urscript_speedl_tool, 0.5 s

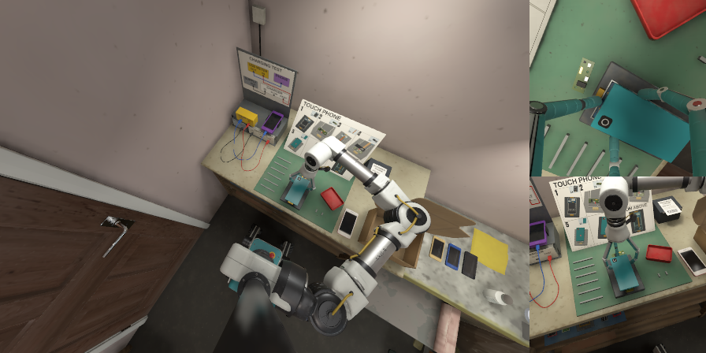R 195 900 314, -2 100 -2, -50 -3 -86, 68, tips 0 -34 198, 40 17 199, -41 17 199. Camera 1755, 0 93 36, 100 0 0

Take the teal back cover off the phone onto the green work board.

speedl(in_tool([-0.002, 0.001, -0.006, 0.00, 0.00, 0.00]), a=5)
rq_move(171)
set_thumb([0.000, -0.014, -0.004])
set_index([0.026, 0.017, -0.003])
set_middle([-0.026, 0.016, -0.003])
